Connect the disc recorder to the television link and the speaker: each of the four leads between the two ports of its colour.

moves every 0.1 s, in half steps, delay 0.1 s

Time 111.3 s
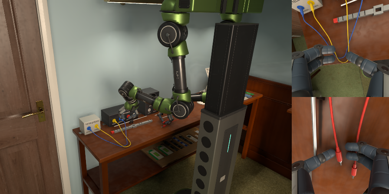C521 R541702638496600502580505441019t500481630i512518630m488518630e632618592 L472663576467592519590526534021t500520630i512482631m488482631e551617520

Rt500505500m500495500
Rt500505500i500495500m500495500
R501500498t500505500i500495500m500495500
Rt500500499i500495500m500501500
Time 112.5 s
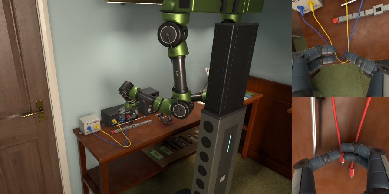C521 R541702638496600502580505441001t500492626i512508630m488512630e632618592 L472663576467592519590526534021t500520630i512482631m488482631e551617520

Rt500517487i500485490m500482489
Rt500519484i500483488m500480487
Rt500518487i500485490m500482489
Rt500519484i500483488m500480487
Rt500518486i500484489m500481488
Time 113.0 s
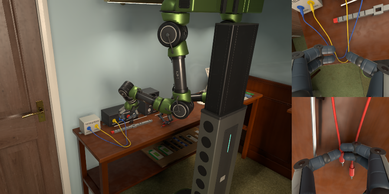C521 R541702638496600502580505441001t500492626i512508630m488512630e632618592 L472663576467592519590526534021t500520630i512482631m488482631e551617520

Rt500519484i500483488m500480487
Rt500518487i500485490m500482489
Rt500519484i500483488m500480487
Rt500520483i500482487m500479486
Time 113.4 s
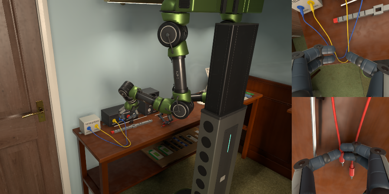C521 R541702638496600502580505441001t500492626i512508630m488512630e632618592 L472663576467592519590526534021t500520630i512482631m488482631e551617520

hold
hold
hold
hold
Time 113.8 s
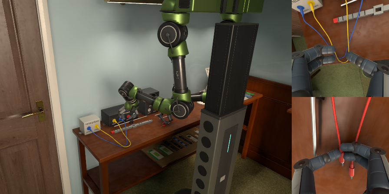C521 R541702638496600502580505441001t500492626i512508630m488512630e632618592 L472663576467592519590526534021t500520630i512482631m488482631e551617520

hold
hold
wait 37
R501488498 L517502512499506497500
R503474499 L533504528496510494500
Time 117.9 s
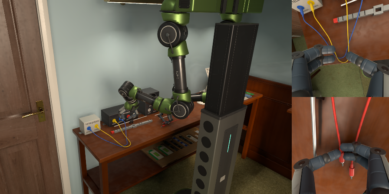C521 R541702638496600502580505441001t500492626i512508630m488512630e632618592 L472663576467592519590526534021t500520630i512482631m488482631e551617520

R504452502t500518486i500484490m500481489 L555506547493518490500
R507432508502502501500t500515489i500487491m500484490 L573510562492524488500
R519410517503506499500t500515490i500488492m500484491 L592512577489532486500
R530396527503512499500 L607516588490536484500
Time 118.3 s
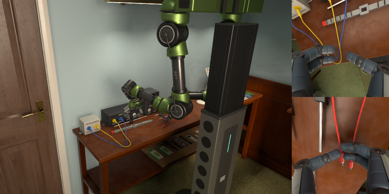C521 R542694639496600503580505440001t500492626i512508630m488512630e634618591 L481665584474595518595522524021t500520630i512482631m488482631e549617519

R539388535503516499500 L617516595488538483500
R545390540503518499500t500517487i500485490m500482489 L621520597488540483500
R551396543505518498500t500519485i500484489m500480488 L623522597487540485500
R553404544505520498500t500521482i500482487m500479486 L623526596488542488500
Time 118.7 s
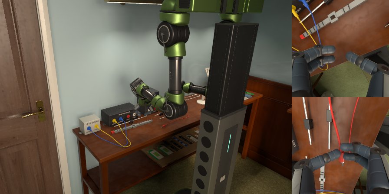C521 R548677644496600505575506434001t500492626i512508630m488512631e638617588 L500668599485598515599515501021t500520630i512482631m488482631e541618519

R556410545507522499500 L624534594485542489500
R558414546507524499500 L622544589485544489500
R560416547510524498500 L619558582481548489500
R561422545510524498500 L610570572478552490500
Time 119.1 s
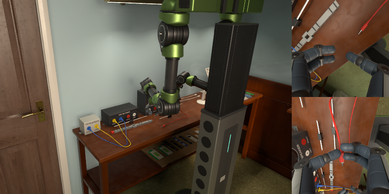C521 R557662652497600509566508425001t500492626i512508630m488512631e640616584 L520674614493599509597508477021t500520630i512482631m488482631e534619529

R558428542510524498500 L594580560476552494500
R553434537510522498500 L577582544476552496500
R547442532510520498500t500520484i500483488m500480487 L556574527479546497500
R542450528508518497500t500518486i500484489m500481488 L538564513482538496500
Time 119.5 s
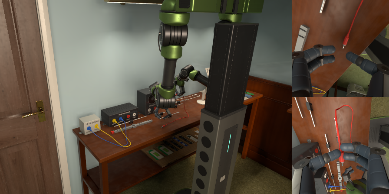C521 R566650659500599514556512418001t500492626i512508630m488512631e639616581 L535687623497600496586500449021t500520630i512482631m488482631e531617548

R539456524508516497500t500515490i500487492m500484491 L521548503488524497500
R535460520507514499500 L509536500
R523472513505510498500 L502520496
R513484506 L499510497
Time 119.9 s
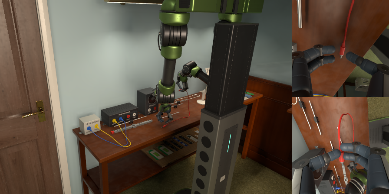C521 R573643664502598518548515414001t500492627i512508630m488512631e638615580 L539695625497599489578495438021t500520630i512482631m488482631e532614559

hold
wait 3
L501498498
R500500496
R498500495
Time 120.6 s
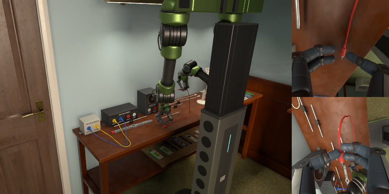C521 R574642665503598519547515413001t500492627i512508630m488512631e638616580 L539696624498599489578495438021t500520630i512482631m488482631e532614559

hold
hold
hold
L501500498502500501500
L502504496503502497500
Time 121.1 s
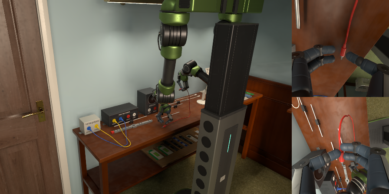C521 R573642664503598519547515413001t500492627i512508630m488512631e638616580 L539696624498599489578495438021t500520630i512482631m488482631e532614559

L505506494506504496500
L506510492507506494500
L506510492509506495500
L506510492509506495500
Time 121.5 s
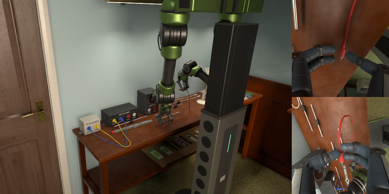C521 R573642664503598519547515413001t500492627i512508630m488512631e638616580 L539697624499600492577496436021t500520630i512482631m488482631e532614558

L506510492507508494500
L506512492507506494500
L504512495
L502514496
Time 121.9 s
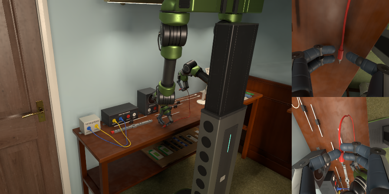C521 R573642664503598519547515413001t500492627i512508630m488512631e638616580 L540699623502600496574496433021t500520630i512482631m488482631e532615556

L501514498
L501514498
R501498498 L501514498
L501514498
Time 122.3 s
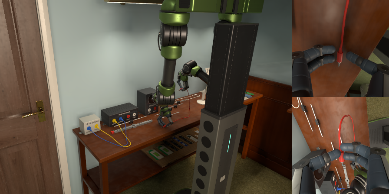C521 R573642664503598519547515413001t500492627i512508630m488512631e638616580 L541702623503600497574496433021t500520630i512482631m488482631e532615556

L501514498
L501498498
hold
hold
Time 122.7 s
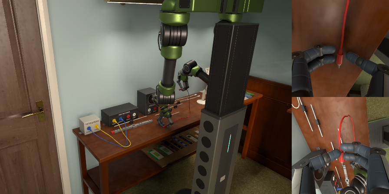C521 R574642664503598519547515413001t500492627i512508630m488512631e638616580 L541703623503600497574496433020t500519629i512482630m488482630e532615557

hold
Lt500499500
hold
Lt500495500i500505500m500505500
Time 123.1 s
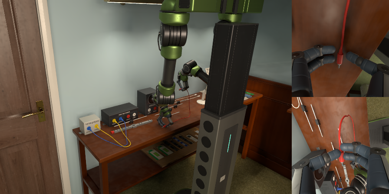C521 R573642664503598519547515413001t500492627i512508630m488512631e638616580 L541702623503600497574496433020t500519630i512482630m488482630e532615556

Lt500495500
Lt500495500i500505500m500505500
Lt500495500i500505500m500505500
Lt500495500i500505500m500505500
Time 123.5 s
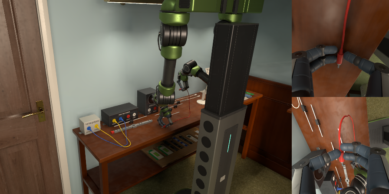C521 R573642664503598519547515413001t500492627i512508630m488512631e638616580 L541702623503600497574496433011t500515630i512486630m488486631e532615556

Lt500501500i500505500m500500499
L499500497t500501500i500502500m500499500
Lt500491494i500506496m500507496
Lt500480486i500513491m500516491
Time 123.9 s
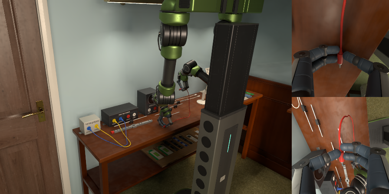C521 R573642664503598519547515413001t500492627i512508630m488512631e638616580 L541702623503600497574496433008t500514630i512490631m488487631e532615556

Lt500474477i500519486m500522486
Lt500477479
Lt500479482
L501500498t500480483
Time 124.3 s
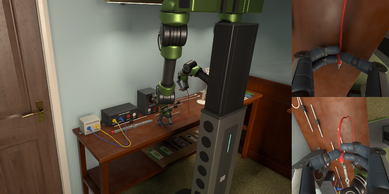C521 R573642664503598519547515413001t500492627i512508630m488512631e638616580 L541702623503600497574496433001t500508626i512491630m488488630e532615556

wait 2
R500496500499510502500 L501482498
R502494501496518505500 L501462498
R505490504495526506500 L497442497508502501500
R508490506495528506500 L491430496516502503500
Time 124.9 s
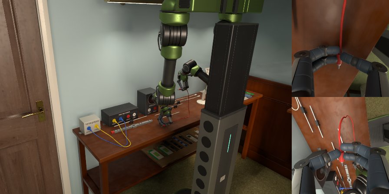C521 R574642665503598517542515410001t500492627i512508630m488512631e638616580 L541699623503600498574496433001t500508626i512491630m488488630e532615555

R514488508496532505500 L483420490530506507500
R518488508494534504500 L475410487539510511500
R526486514496540505500 L467400481548520515500
R532484521495544506500 L457394478552530521500
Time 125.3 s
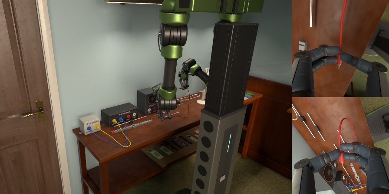C521 R576640666502599514524513404001t500492627i512508630m488512631e635617582 L538686622499599514571511431001t500508626i512491630m488488630e532618543

R537484525497548507500 L448396474552542526500
R540484527499548508500 L441400471550552529500
R539488524498548510500 L435406468544560533500
R537490521497548512500 L432412465536564536500
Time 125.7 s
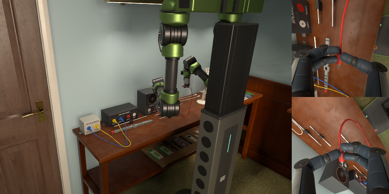C521 R582638670501599511498511401001t500492627i512508630m488512631e631617585 L529669619494590543550541423001t500508626i512491630m488488630e534619525

R525496513498548514500 L428420461526566538500
R514504504497548516500 L421428455517568541500
R500514491495548520500 L415438450505570542500
R489524482494548524500 L410446446496570542500
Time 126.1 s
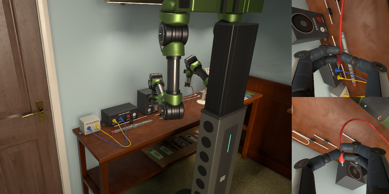C521 R585638672495599510470508405001t500492627i512508630m488512631e629618586 L517656614496580559509559420001t500508626i512491630m488488630e537617513

R477534474493548525500 L409452443487568543500
R470540469492548527500 L408458441481568542500
R466544465492548527500 L409460439476566539500
R463546461492548527500 L409462439469564539500
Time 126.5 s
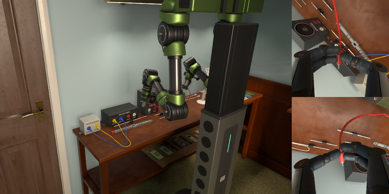C521 R581643669483598509445498417001t500492627i512508630m488512631e630618585 L502648605500583555464552422001t500508626i512491630m488488630e541617511

R464544464493544525500 L417466445469558534500
R469540466494540524500 L427472452471552531500
R475532473494532519500 L443478461476540524500
R481524478495524515500 L457482469481530518500
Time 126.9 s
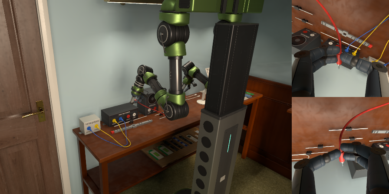C521 R575650663472595511427486433001t500492627i512508630m488512631e633617583 L488643596499591542432530433001t500508626i512491630m488488630e542617515

L473488481488518512500
hold
L495498496498504504500
hold
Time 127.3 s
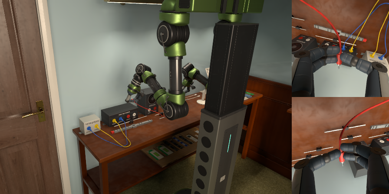C521 R573653661468594512423481439001t500492627i512508630m488512631e635617582 L484641593497593536424521439001t500508626i512491630m488488630e542618516

hold
hold
R482502501496500498500 L501488503496498509500
R460506501494498495500 L500476504491498520500
R432510504489498491500 L499460506485496533500
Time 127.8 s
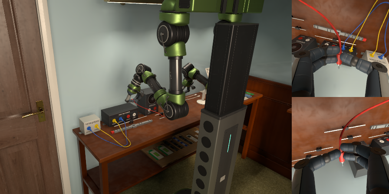C521 R572653661468594511423481439001t500492627i512508630m488512631e634617583 L484641593496593535423520439001t500508626i512491630m488488630e542618516

R410514510486496487500 L499446508482494545500
R385520511481496483500 L499428508480494559500
R367530512480498480500 L501414507480494568500
R366548514481498478500t500516488i500486491m500483490 L505408502482494569500
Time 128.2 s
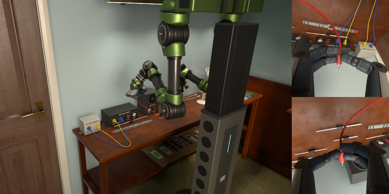C521 R559656662474596504423482439001t500492627i512508630m488512631e624619595 L483633594474593526423496436001t500508626i512491630m488488630e538618517

R376570516483498479500t500518485i500484489m500481488 L509410500486496564500
R401600521488498483500t500520483i500482487m500479486 L511424496492498551500
R426622523492500490500t500521481i500481486m500478485 L510440493495498540500
R454628523496500494500t500521482 L507458494497500527500
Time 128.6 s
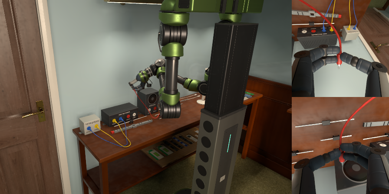C521 R539667665486599494421485440001t500492627i512508630m488512631e603617609 L483619594442579518432464436001t500508626i512491630m488488630e535618518

R473620521 L506470496498500519500
R486600516 L505482498499500513500
R493576510 L503488497
R498546505
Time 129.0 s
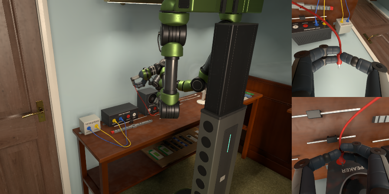C521 R532686669489599491421486440001t500492627i512508630m488512631e594613615 L483613594432571517437455437001t500508626i512491630m488488630e534618518

L503496497499500502500
Rt500519485i500483489m500481488
Rt500516488i500486491m500483490
Rt500515489i500487491m500484490 L501498498
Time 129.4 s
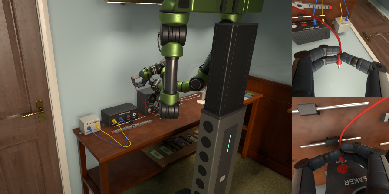C521 R532692670489599492421486440001t500492627i512508630m488512631e593613617 L483612593431570516438453437001t500508626i512491630m488488630e534618518

hold
hold
hold
R502498501
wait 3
R503502499
R502502501
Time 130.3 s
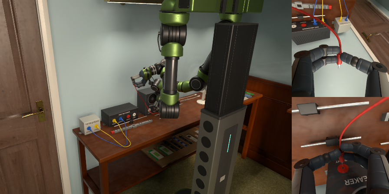C521 R532692670489599492421486440001t500492627i512508630m488512631e593613617 L483612593430570516438453437001t500508626i512491630m488488630e534618518

R498502504
R495500506
R494498508
R494498508
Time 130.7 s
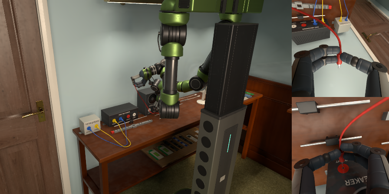C521 R531693671489599492421486440001t500492627i512508630m488512631e592612617 L483612593430570516438453437001t500508626i512491630m488488630e534618518

R494498508
R494498508
R493498510503500503500
R494498508
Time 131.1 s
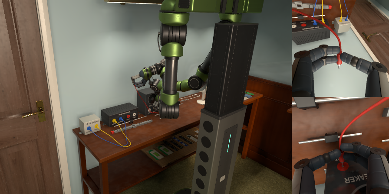C521 R530693672489599492421486440001t500492627i512508630m488512631e590611619 L483612593430570516438453437001t500508626i512491630m488488630e534618518

Rt500516488i500486491m500483490
Rt500518485i500484489m500481488
Rt500520483i500482487m500479486
Rt500521481i500481486m500478485
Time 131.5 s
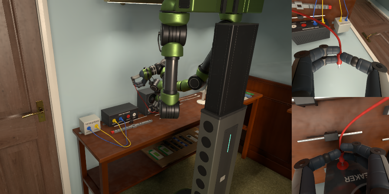C521 R530693673488599493421486440001t500492627i512508630m488512631e590611619 L483612593430570516438453437001t500508626i512491630m488488630e534618518

Rt500521482
R498496505504500502500
R494496508506500505500
R492496514510500507500
R486494522515498511500
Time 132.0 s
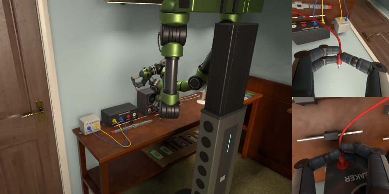C521 R529693674486599495421486440001t500492627i512508630m488512631e591612618 L483612593430570516438453437001t500508626i512491630m488488630e534618518

R481492527518496515500
R477488531518496515500
R472486538
R470486537
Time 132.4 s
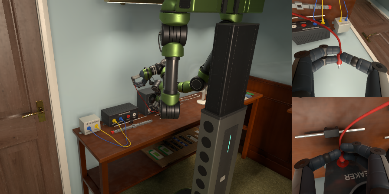C521 R529693675482598501423486437001t500493626i512509630m488512632e593613616 L484612593430570516438453437001t500508626i512491630m488488630e534618518

R471488535506500505500
hold
R479492526
R489494515
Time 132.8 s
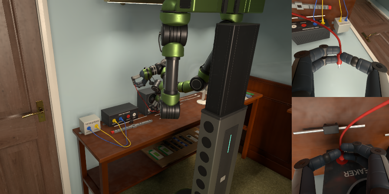C521 R528693676481598503424487437001t500493626i512509630m488512632e593613617 L484611592430570516438453436001t500508626i512491630m488488630e534618518

R498498504
R499498502
hold
hold
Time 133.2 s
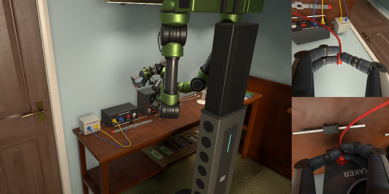C521 R528693676480598504424487437001t500492626i512509630m488512632e594613615 L483612593430570516438453437001t500508626i512491630m488488630e534618518

hold
hold
R499498502t500519484i500483488m500480485
R501498498t500508493i500493494m500489492
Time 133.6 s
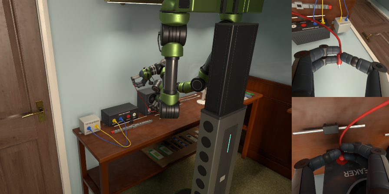C521 R528693676480598504424487437001t500492627i512509630m488512632e594613615 L483612593430570516438453437001t500508626i512491630m488488630e534618518

Rt500494501i500505499m500501497
R502496496t500489503i500509501m500506499
R503494499t500487504i500510502m500507499
Ri500507502
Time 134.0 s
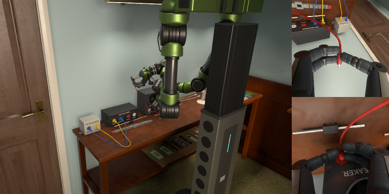C521 R528692676479598504424487437011t500486628i512514629m488515630e595614615 L483612594430570516438453437001t500508626i512491630m488488630e534618518

R503494497t500497501i500503501m500502500
R502490496 L503502497
R501478498 L503516497499502493500
R501464498i500499500 L507532494496504485500
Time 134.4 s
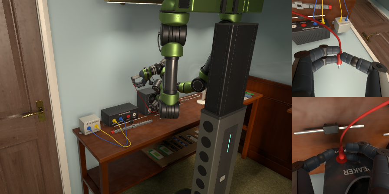C521 R528691675479598505424487437021t500480630i512519631m488518630e596614614 L483612593431570516438453437001t500508626i512491630m488488630e534618518

R515448487 L510546493492506479500
R532436473504502502500 L512558492490506474500
R554422459505504502500 L517572492489508466500
R571412455509506504500 L520588494488508459500
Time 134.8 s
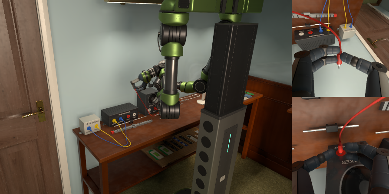C521 R531683673479598506424487437020t500481630i512518631m488518630e599615612 L485620593440579515431459441001t500508626i512491630m488488630e534618516

R585410464509506504500 L523610502487506450500
R592418476506506505500 L520628518485504441500
R589432492 L511632549486500439500
R580446503501504503500 L497624580490498440500
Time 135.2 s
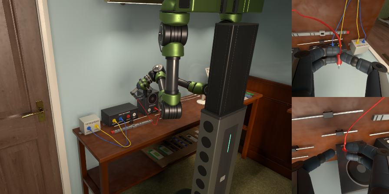C521 R544669668476597511422488439020t500481630i512518631m488518630e612618603 L488639594465593509420475446001t500508626i512491630m488488630e535618516

R570458510 L484612603494496447500
R564464514 L475604614498494451500
R559468511500502500500 L470600614500494456500
R556470512 L469600607500494461500
